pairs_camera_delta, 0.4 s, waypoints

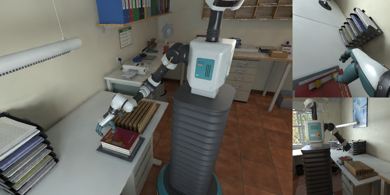R -237 215 985, 4 86 51, -92 22 -32, 51, tips 15 14 124, 23 80 125, 7 80 125, -10 40 66, -21 39 59. Base. Camera 864, -4 -86 -51

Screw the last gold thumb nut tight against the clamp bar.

position x=+12 y=-25 z=-38 rotation rx=-0.1 ry=-8.1 rz=-4.8 thumb thumb_x=+0 thumb_y=+0 thumb_z=+0 index index_x=+0 index_y=+1 index_z=+0 ring ring_x=+0 ring_y=+0 ring_z=+0 little little_x=+0 little_y=+0 little_z=+0 | base forward=+0 left=+0 turn_left=+0.0
